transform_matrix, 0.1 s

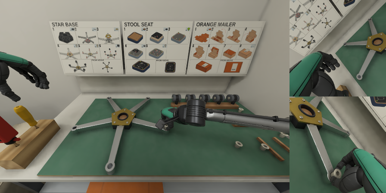R 512 -105 58, 10 -5 -99, 94 34 8, 4, tips 16 32 124, 16 59 125, 7 45 64, -10 43 57, -22 41 52. L 461 365 283, -1 0 -100, -98 20 1, 62, tips 15 -8 124, 21 -85 126, 4 -85 125, -12 -86 122, -27 -88 109. Base. Head 0 20. Camera 191 0 434, 84 0 -54, 0 -100 0
right matrix: -0.332 0.938 0.101 0.512 0.940 0.338 -0.049 -0.105 -0.080 0.079 -0.994 0.058; gripper: 0.004; thumb: 0.016 0.032 0.124; index: 0.016 0.059 0.125; middle: 0.007 0.045 0.064; ring: -0.010 0.043 0.057; little: -0.022 0.041 0.052
left matrix: -0.200 -0.980 -0.009 0.461 -0.980 0.200 -0.002 0.365 0.004 0.009 -1.000 0.283; gripper: 0.062; thumb: 0.015 -0.008 0.124; index: 0.021 -0.085 0.126; middle: 0.004 -0.085 0.125; ring: -0.012 -0.086 0.122; little: -0.027 -0.088 0.109
base: 0.000 0.000 0.000
head: 0.001 0.352

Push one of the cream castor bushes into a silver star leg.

right matrix: -0.330 0.938 0.104 0.513 0.940 0.337 -0.049 -0.106 -0.081 0.081 -0.993 0.061; gripper: 0.000; thumb: 0.016 0.042 0.122; index: 0.018 0.049 0.122; middle: 0.007 0.045 0.063; ring: -0.011 0.043 0.056; little: -0.021 0.041 0.052
left matrix: -0.200 -0.980 -0.010 0.461 -0.980 0.200 -0.002 0.364 0.004 0.009 -1.000 0.283; little: -0.027 -0.087 0.109
